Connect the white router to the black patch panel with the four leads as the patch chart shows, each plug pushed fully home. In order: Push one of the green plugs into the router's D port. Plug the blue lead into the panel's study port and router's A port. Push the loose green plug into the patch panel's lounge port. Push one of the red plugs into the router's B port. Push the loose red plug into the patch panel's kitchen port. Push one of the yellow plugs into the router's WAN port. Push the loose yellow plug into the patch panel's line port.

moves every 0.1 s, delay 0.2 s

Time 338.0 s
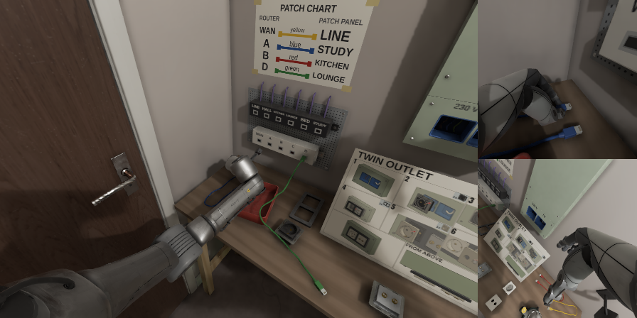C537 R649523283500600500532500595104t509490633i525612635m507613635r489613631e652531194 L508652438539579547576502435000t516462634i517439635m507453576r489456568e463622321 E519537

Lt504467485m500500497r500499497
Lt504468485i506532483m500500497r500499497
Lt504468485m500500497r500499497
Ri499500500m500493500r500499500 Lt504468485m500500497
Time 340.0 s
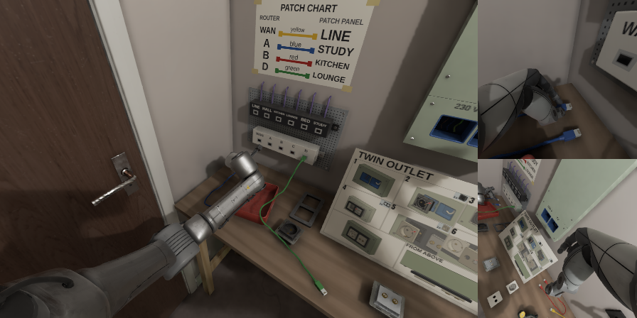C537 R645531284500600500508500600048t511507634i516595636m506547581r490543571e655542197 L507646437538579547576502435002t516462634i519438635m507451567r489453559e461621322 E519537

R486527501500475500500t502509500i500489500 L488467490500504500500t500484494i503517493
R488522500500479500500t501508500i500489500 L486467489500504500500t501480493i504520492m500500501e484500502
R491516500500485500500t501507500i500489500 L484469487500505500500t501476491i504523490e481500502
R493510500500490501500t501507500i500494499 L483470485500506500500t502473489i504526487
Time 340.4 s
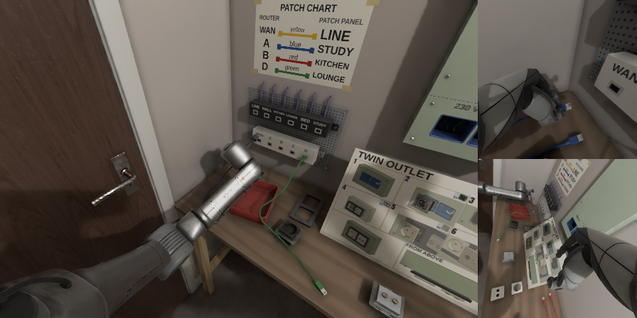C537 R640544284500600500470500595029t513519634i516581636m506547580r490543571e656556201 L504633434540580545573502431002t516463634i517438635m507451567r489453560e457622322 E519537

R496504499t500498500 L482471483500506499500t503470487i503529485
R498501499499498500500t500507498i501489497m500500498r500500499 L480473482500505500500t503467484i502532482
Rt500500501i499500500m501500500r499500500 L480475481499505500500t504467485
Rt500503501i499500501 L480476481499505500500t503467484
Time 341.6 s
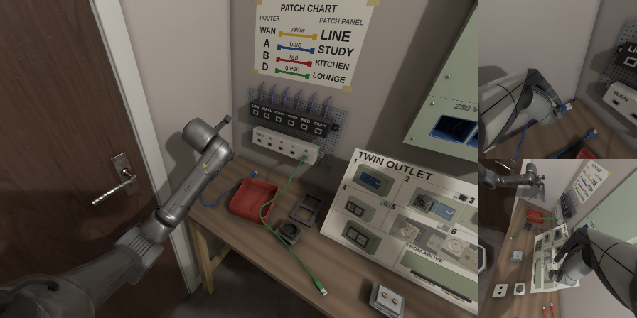C537 R638550285500600499454500589010t515532635i517569635m506547580r490543571e656560203 L487608417548580538560502420002t516463634i517438635m507451567r489453559e438623320 E519537

Lt501485495r500501501
Lt501485495m500500501
R498498498 Lt501485495
R497498498 Lt501485495
Lt501485495
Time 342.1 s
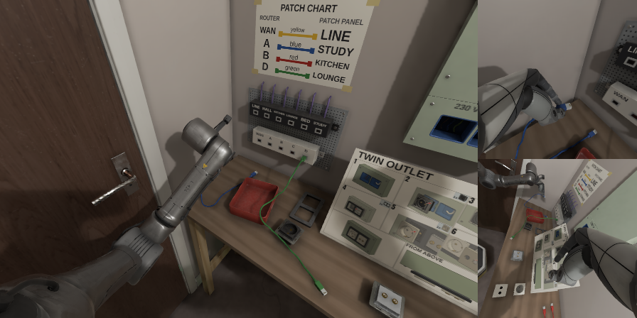C537 R638550285500600500454500589011t515531635i517569635m506547580r490543571e656560203 L487608417548579538560502420002t516463634i517438635m507451567r489454560e438624320 E519537

Lt501485495
Lt500485495
Lt500485495
Lt500485495
L498499497t500485495i503515494 B502500500
L496499495t500485495 B504500500
L495500493t500485495 B507500499
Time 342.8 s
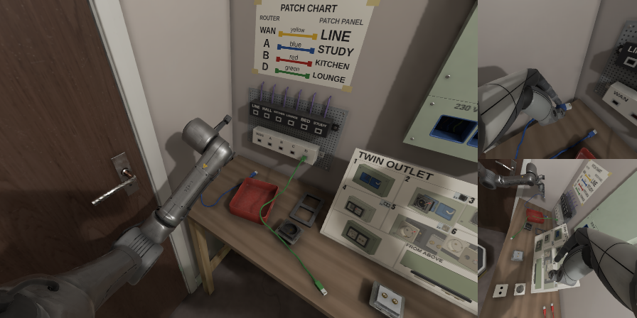C537 R637549284500600499454500589011t515531635i517569635m506547580r490543571e656560203 L487608417548579538560502420002t516463634i517438635m507451568r489454560e438624320 E519537

L495500492t500485495 B509500499
Ri500501500 L494500490t500485495 B511500499
L493500488t500485495 B512499499
L492499486t500485495 B513499499
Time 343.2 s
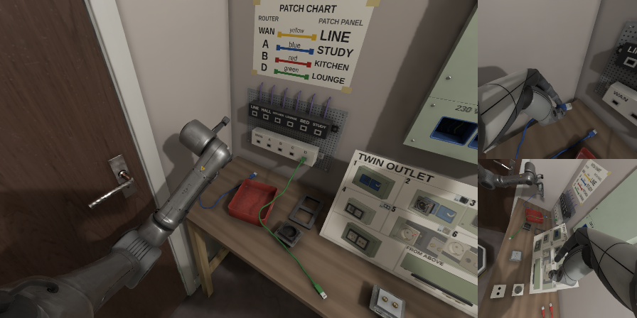C537 R637550285500600500454500589011t515531635i517569635m506547580r490543571e656560202 L486608414548579538560502420002t516463634i518438635m507451568r489454560e437625318 E519537

L492498485t500485495 B515500499
L491499484t500485495 B516500498
L490500484499499500500t500485495 B517500498
L491500484t500485495 B517499499
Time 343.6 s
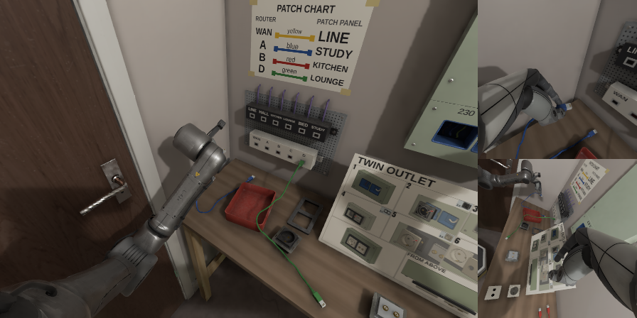C537 R637550285500600500454500589011t515531635i517570635m506547580r490543571e656560202 L483608409548579538560502420002t516463634i518438635m507451568r489454560e435627315 E519537

L492500484t500485495 B517499499
L492499484t501485495e491504492 B516499498
L492499484t501485495e491504493 B515500498
L492499486t501485495 B514500499
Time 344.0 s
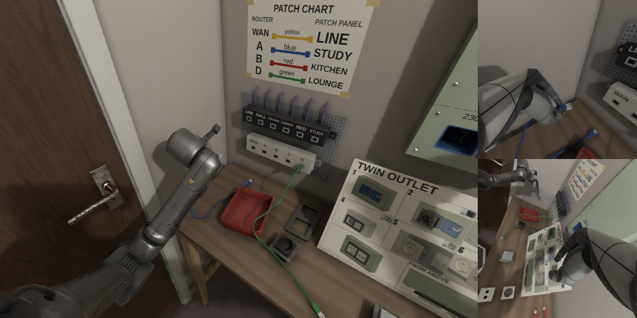C537 R637550284500600499454500589011t515531635i517570635m506547580r490543571e656560202 L480608402547580538561502421002t516463634i518438635m507451568r489454560e433630310 E519537

L492499488t501485495 B512500499
L493500490t501485495 B511500499
L495500491t501485495 B509500499
L496499493t501485495 B507500500
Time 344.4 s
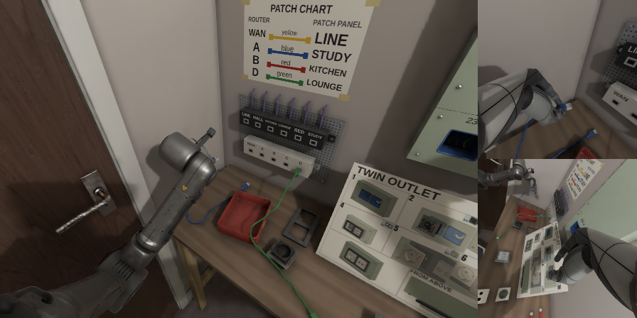C537 R637549284500600499454501589011t515531635i517570635m506547580r490543571e656560202 L477608397547580538561502421002t516463634i518438635m507451568r489454560e430631308 E519537

L497499495t501485495 B504500500
Lt501485495
Lt501485495
Lt501485495
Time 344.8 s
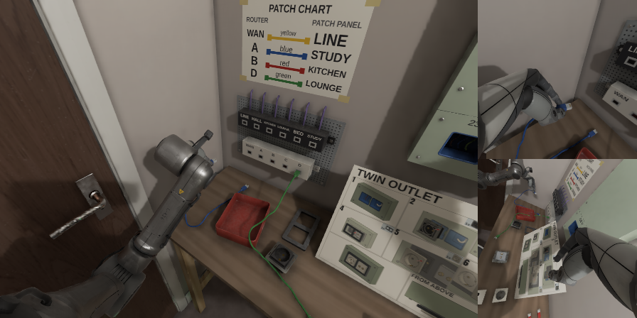C537 R637549284500600499454500589011t515531635i517570635m506547580r490543571e656560202 L476608394547580538561502421002t516463634i518438635m507451568r489454560e429632306 E519537

Lt501485495
Lt501485495
Lt501485495
Lt501485495
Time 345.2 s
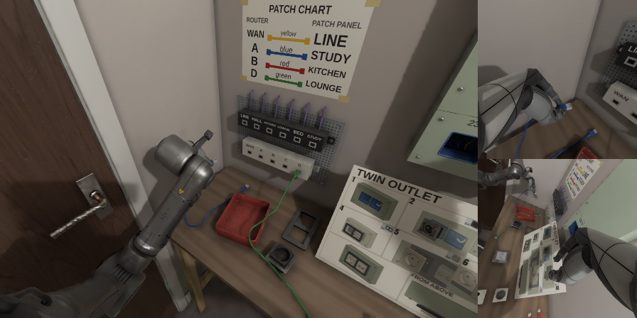C537 R637549285500600499454500589011t515531635i517570635m506547580r490543571e656560203 L476608395547580538561502421002t516463634i518438635m507451568r489454560e430632307 E519537

Lt501485495
Lt501485495
Lt501485495
Lt501485495
R497499501 Lt501485495
R493501504 Lt501485495
R487503509 Lt501485495
R479505516501499499500 Lt501485495
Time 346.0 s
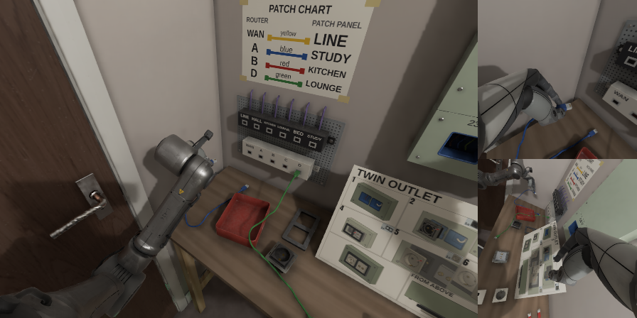C537 R637549285500600499454500589011t515531635i517570635m506547580r490543571e656560203 L476608395547580538561502421002t516463634i518438635m507451568r489454560e430632307 E519537

R471507523 Lt501485495
R464509530501499499500 Lt501485495
R460510534501499499500 Lt501485495
R458511535502499499500e502496535 Lt501485495
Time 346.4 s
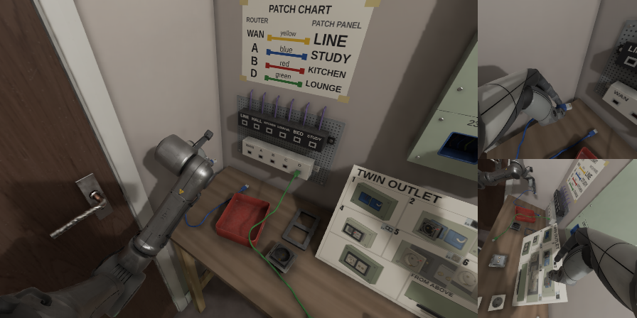C537 R630552291501600500454501589011t515531635i517570635m506547580r490543571e657557206 L476608395547580538561502421002t516463634i518438635m507451568r489454560e430632307 E519537

R458512535502499499500e501504543 Lt501485495
R458512535502499499500 Lt501485495
R458512535502499499500 Lt501485495
R458511535503499499500 Lt501485495
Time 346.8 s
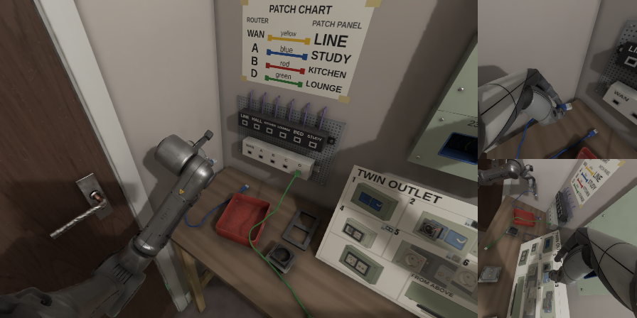C537 R614557305503600500452502588011t515531635i517570635m506547580r490543571e658554219 L476608395547580538561502421002t516463634i518438635m507451568r489454560e430632307 E519537

R458511536 Lt501485495
R458511536502499499500 Lt501485495
R457512535502499499500 Lt502485495
R458512535502499498500 Lt502485495
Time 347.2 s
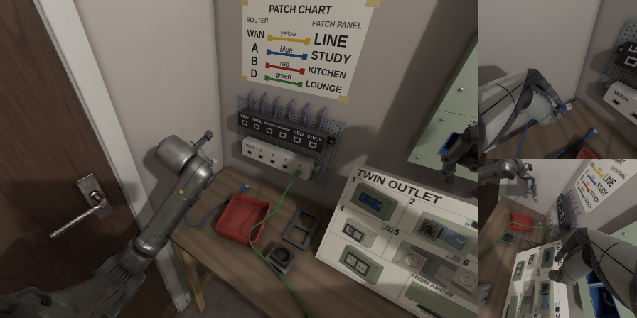C537 R598562320505600502451501587011t515531635i517570635m506547580r490543571e655557239 L476608394547580538561502421002t516463634i518438635m507451568r489454560e430632306 E519537

R458512535 Lt502485495
R459512535502499499500e473514550 Lt502485495
R459515534503498498500 Lt502485495
R460518533503498497500 Lt502485495
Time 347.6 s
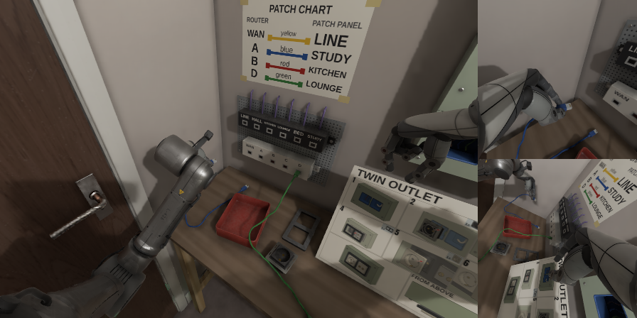C537 R582567335507600503450501587011t515531635i517570635m506547580r490543571e647561261 L476608394547580538561502421002t516463634i518438635m507451568r489454560e430632306 E519537

R462522532504497496500 Lt502485495
R463526531505496495500
R465529530506496494500
R465531529506496493500
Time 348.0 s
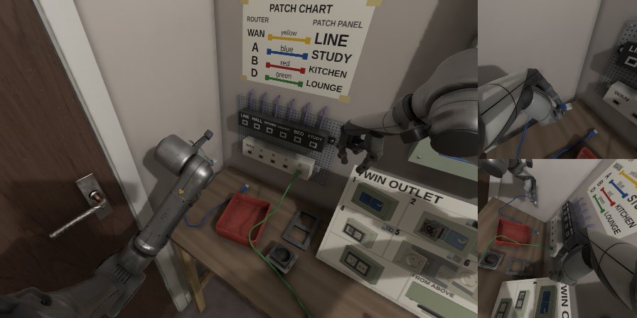C537 R566574349511599506448501585011t515531635i517570635m506547580r490543571e636565278 L476608394547580538561502421002t516463634i518438635m507451568r489454560e430632306 E519537

R466532528506495493500
R465532528506495494500
R466532529506495494500
R466532529506495493500
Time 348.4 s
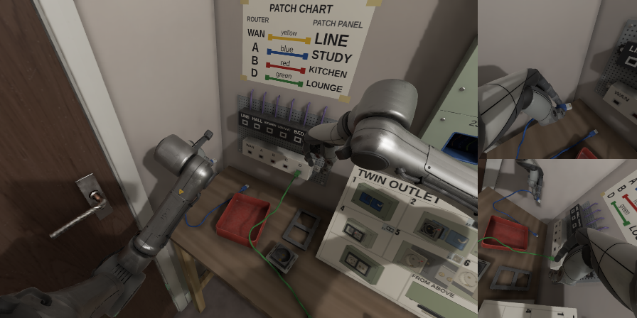C537 R552587361520597513443501582011t515531635i517570635m506547580r490543571e624572289 L476608394547580538561502421002t516463634i518438635m507451568r489454560e430632306 E519537

R466532529506495493500
R466532528507495494500
R466533528507495494500
R467533528507495494500
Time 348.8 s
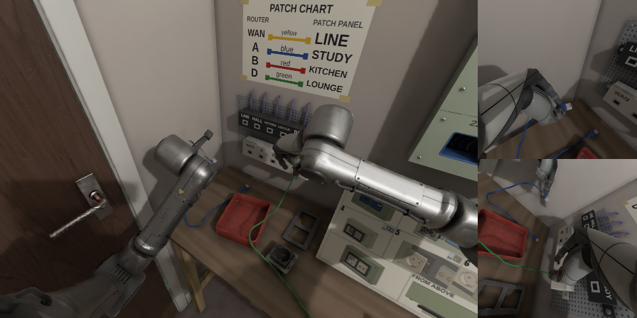C537 R539600374528594521437501578011t515531635i517570635m506547580r490543571e611577297 L476608394547580538561502421002t516463634i518438635m507451568r489454560e430632306 E519537

R467532528507495494500
R467532528507495494500
R466533528507495495500
R467533528507495495500
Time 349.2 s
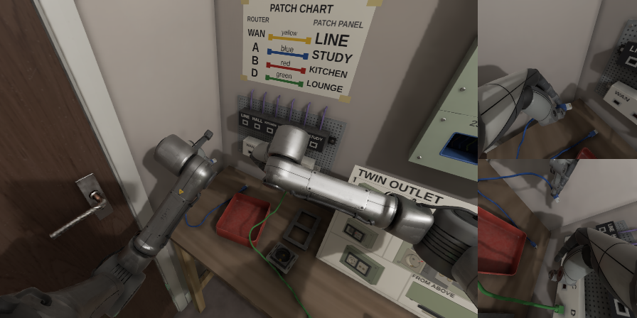C537 R526613386534589531432500574011t515531635i517570635m506547580r490543571e596583302 L476608394547580538561502421002t516463634i518438635m507451568r489454560e430632306 E519537

R469533527507495495500
R473532523506495495500
R478531518505496496500
R485528512504498498500e473508499
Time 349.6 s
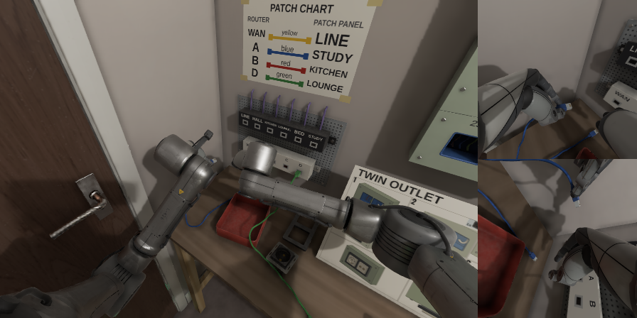C537 R513626399539583540428500569011t515531635i517570635m506547580r490543571e580587306 L476608394547580538561502421002t516463634i518438635m507451568r489454560e430632306 E519537

R492523507503499499500
R497516502
R499510499
hold
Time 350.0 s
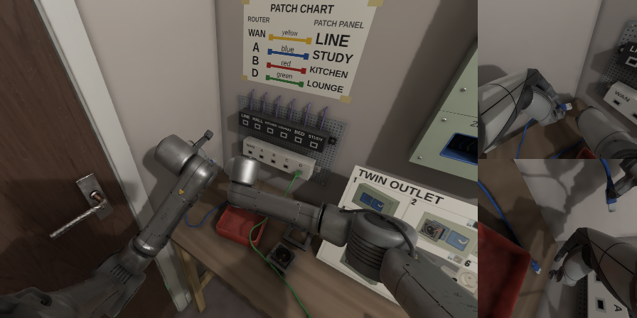C537 R506638405541579546425500567011t515531635i517570635m506547580r490543571e568590306 L477608394547580538561502421002t516463634i518438635m507451568r489454560e431632306 E519537

R501500499
hold
hold
hold
hold
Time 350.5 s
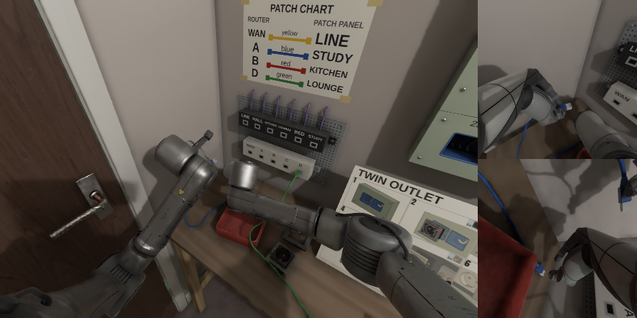C537 R505641405541579546425500566011t515531635i517570635m506547580r490543571e567592305 L476608394547580538561502421002t516463634i518438635m507451568r489454560e430632306 E519537

R503498498
hold
hold
R501499499
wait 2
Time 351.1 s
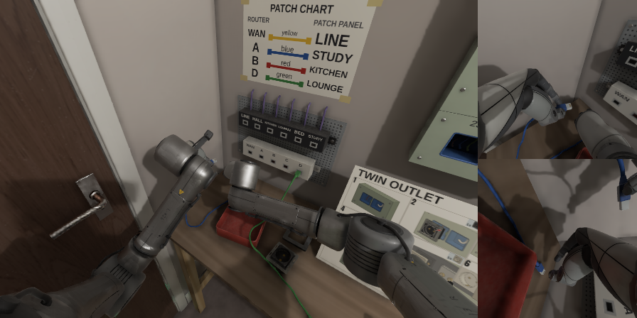C537 R506641405541579546425500566011t515531635i517570635m506547580r490543571e568592305 L476608394547580538561502421002t516463634i518438635m507451568r489454560e430632306 E519537

R501502499
R501507499
R502514500
R503519501
R504520502
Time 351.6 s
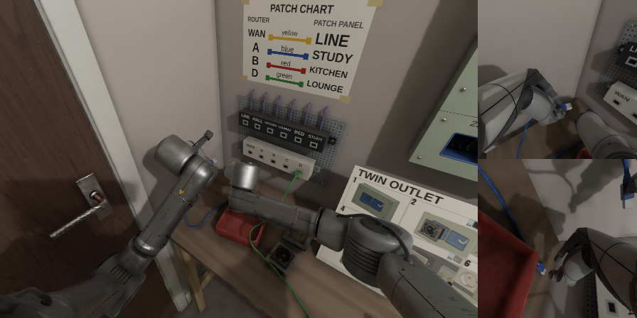C537 R506642405541579546425500566011t515531635i517570635m506547580r490543571e567592305 L476608394547580538561502421002t516463634i518438635m507451568r489454560e430632306 E519537

R503516501
R502511501
R502507500e496499501
R501504499e498497502
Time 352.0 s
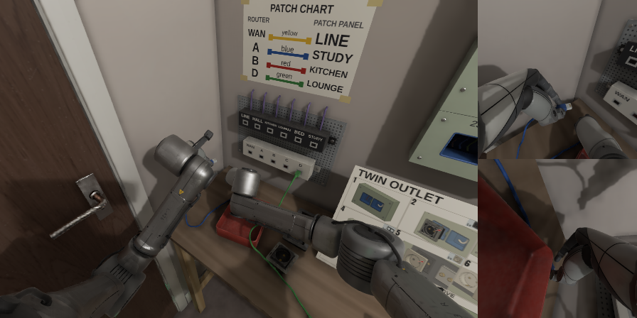C537 R507650406541579546425500566011t515531635i517570635m506547580r490543571e565596303 L476608394547580538561502421002t516463634i518438635m507451568r489454560e430632306 E519537

Re498498501
hold
Rt500500499
Rt500502500i499502501
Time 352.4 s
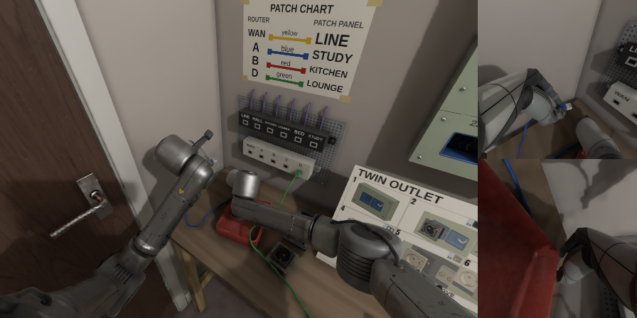C537 R507651407541579546425500566011t515531635i517570635m506547580r490543571e564595304 L476608394547580538561502421002t516463634i518438635m507451568r489454560e430632306 E519537

Rt501505500i500498501
Ri500497500
Rt501507500i500494500
Rt502508499i501493499
Ri501494500
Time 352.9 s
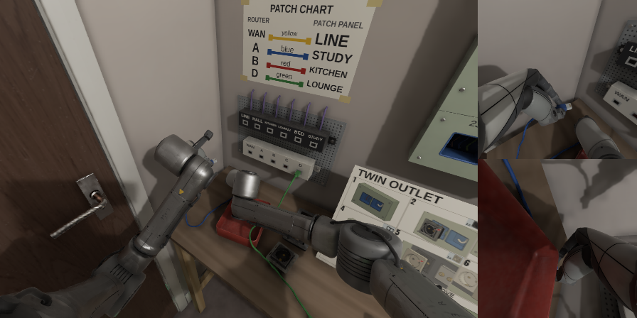C537 R507652407541579547425500566010t515532635i516569636m506547580r490543571e564595304 L476608394547580538561502421002t516463634i518438635m507451568r489454560e430632306 E519537

R501502500t502509499i501494500
hold
Rt501510497i501492497
Rt503524491i504480491m501500497r500501497
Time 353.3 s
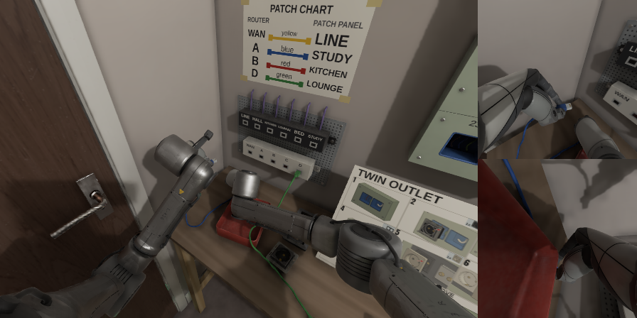C537 R507651407541579546425500566003t516535635i517563636m506547580r490543571e564595304 L476608394547580538561502421002t516463634i518438635m507451568r489454560e430632306 E519537

Rt504536483i506469483r500500497
Rt505538482i507467482m500500496r500500497
Rt505537482i506466481m500500497r500500497
R502502498500500500500t505537482i507467482m500500497r500500497
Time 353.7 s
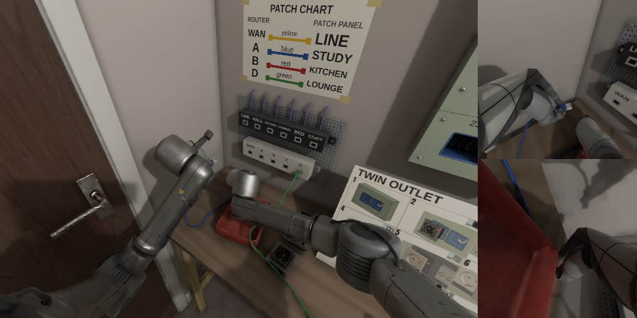C537 R507651407541579547425500566000t516537635i518561635m507547578r490544569e564595304 L476608394547580538561502421002t516463634i518438635m507451568r489454560e430632306 E519537

Rt505537482m500500497r500500497
Rt505537483m500500497r500500497
R501500499t504536483m500500497r500501497
R501497499t504536483m500500497r500501497
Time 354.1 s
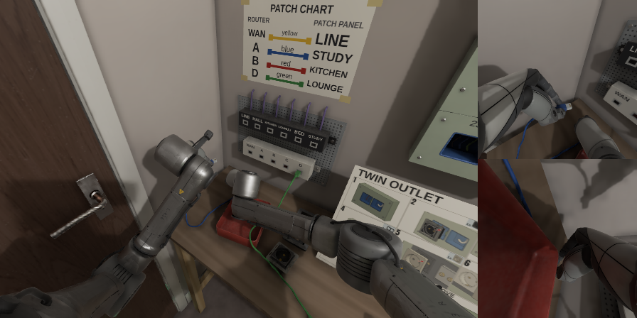C537 R507651407541578547425499566000t516538634i517561635m507547574r490544565e564595304 L476608394547580538561502421002t516463634i518438635m507451568r489454560e430632306 E519537

R502491498t504537483m500500497
R502483498t504533485i506470485m500500497r499501498
R501476498t502525490i504477490m500501497
R500472499t502518494i503484494r500501498
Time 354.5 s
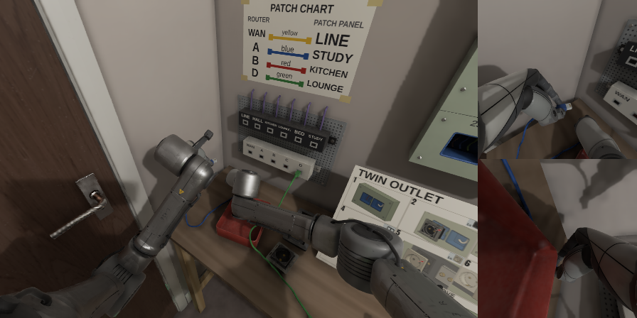C538 R508650407541579546425500566000t516538635i517561635m507547570r490545562e565595304 L476608394547580538561502421002t516463634i518438635m507451568r489454560e431632306 E519537

R500471499t501518494m500501499r500502499
R501470499t502517494i501483493
R504470495t502518494e511484506
R508469491500499500500t502518494e518484505
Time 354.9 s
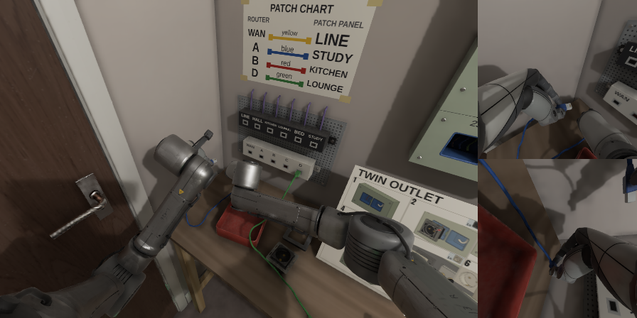C537 R508640407541579547425499566001t516537635i518562636m507548568r489546560e568590306 L476608394547580538561502421002t516463634i518438635m507451568r489454560e430632306 E519537

R515467486t502520493i502481492e528484502
R521466480500498501500t503524491i503478490
R526464475500497501500t503527489i505475488
R530465470500497500500t504531487i505472486
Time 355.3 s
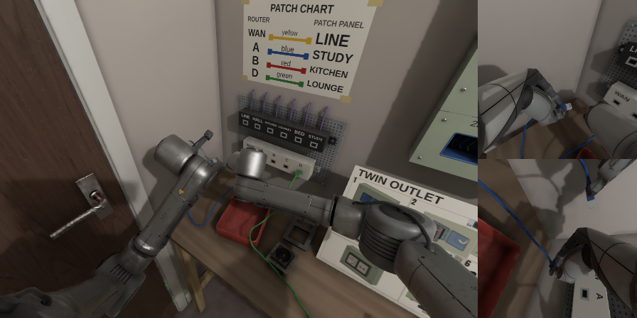C537 R511628404540579547424499565002t516537635i517562635m507548567r489547560e577584307 L477608394547580538561502420002t516463634i518438635m507451568r489454560e430632306 E519537

R532464469500497500500t504534485i502469484 Lt504485495i501514495
R532464469500497500500t505537482i506466481
R533464469500497500500t505537482i507466482
R534464470500497500500t505537482
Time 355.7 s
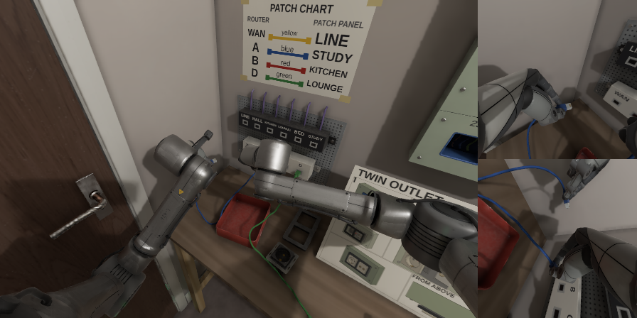C537 R521614393537578550421498562001t516537635i518561635m507548567r489547560e595579304 L476608394547580538561502420002t516463634i518438635m507451568r489454560e430632306 E519537

R535463470499497501500t505536482e542476482
R534463471499497501500t505536483i507465481e541473480
R533466474499497500500t505536483
R531471479499497500500t505535483
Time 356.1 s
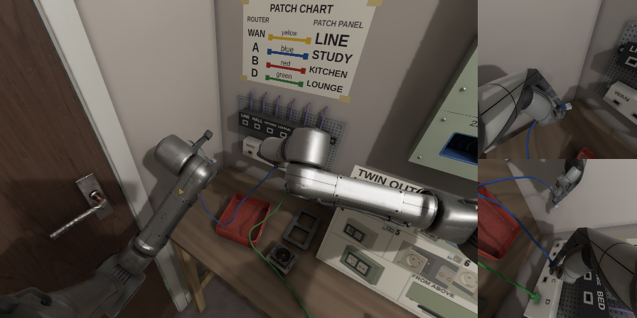C537 R535599381534578552419497558000t517538634i517562635m507548567r489547560e613572297 L476608394547580538561501420002t516463634i517438635m507451568r489454560e430632306 E519537

R527477488t505535483
R522483497500499500500t505535483
R517490505t504532486i506468484
R513495509t503524491i504476489m500501499
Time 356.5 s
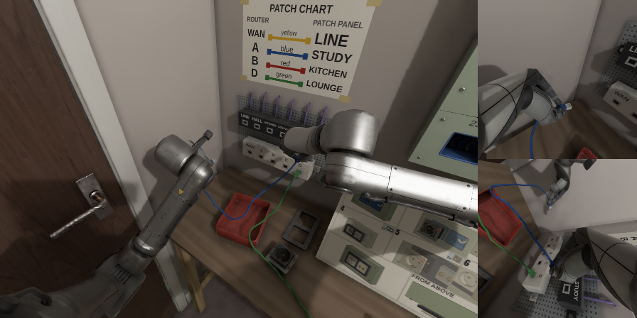C537 R547587374531579553416497555000t517538634i518562636m507548567r489547560e626563289 L476608394547580538561502420002t516463634i517438635m507451568r489454560e430632306 E519537

R508499509t502517494i503483493
R505499506t502517494
R503499503t502517494
Rt502517494i502482493m500499501
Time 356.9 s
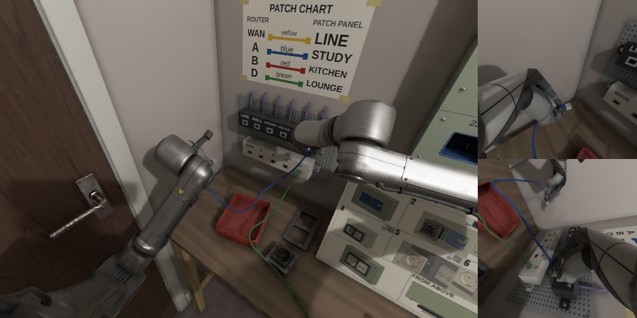C537 R552585377531579553416497554002t516538634i518562636m507549567r489547560e628561287 L476608394547580538561502421002t516463634i517438635m507451568r489454560e430632306 E519537

hold
hold
hold
hold
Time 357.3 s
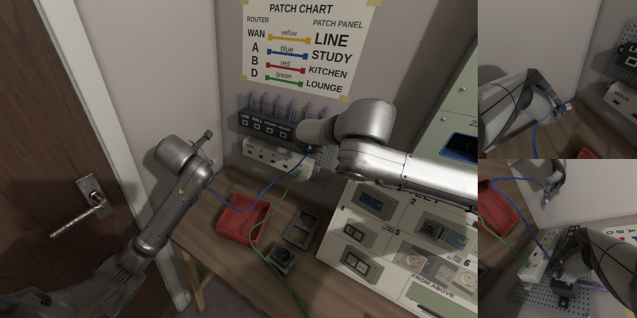C537 R553585378531579553416497554002t516537634i518562636m507549567r489547560e628560287 L476608394547580538561502421002t516463634i517438635m507451568r489454560e430632306 E519537

R499500499
hold
hold
R500499498
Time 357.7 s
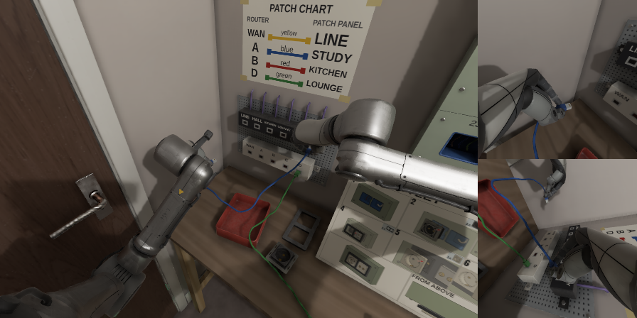C537 R553585378531579553416497554002t516537634i518562635m507548567r489547560e628561287 L476608394547580538561502421002t516463634i517438635m507451568r489454560e430632306 E519537

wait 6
R501498500500500502500
R502498502499500503500
R503498503499500504500
R504497504500500504500
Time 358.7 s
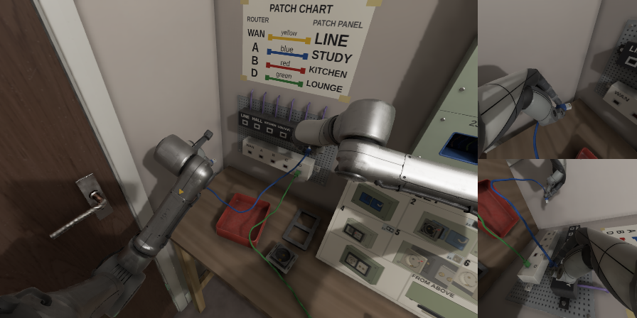C537 R553585378531579553416496554002t516537634i518562635m507548567r489547560e628561287 L476608394547580538561502421002t516463634i517438635m507451568r489454560e430632306 E519537

R504497504500500503500 Li503515494
R503497503499500503500
R502498502
R502498501500500501500
